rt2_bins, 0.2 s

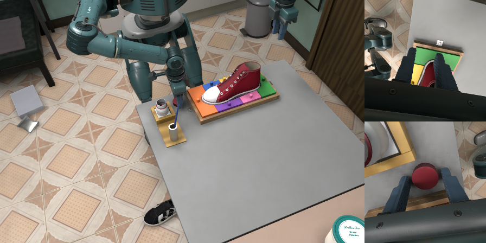R 409 -62 746, 0 0 -100, -99 11 0, 51. L 402 351 922, -1 0 -100, 100 -1 -1, 30. Base. Camera 1222 -303 1647, -61 19 -77, 36 93 -6

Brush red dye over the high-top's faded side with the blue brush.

0 131 127 140 128 128 135 136 128 128 128 128 128 128 185 128 128 128
